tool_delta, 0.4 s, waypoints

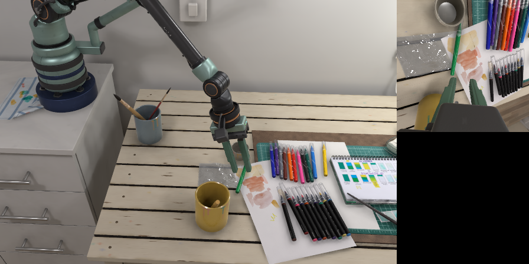R 109 628 588, 30 94 -17, 92 -33 -23, 24. Camera 1462, 0 66 75, 100 0 0

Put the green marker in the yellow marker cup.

R505473566531507509500
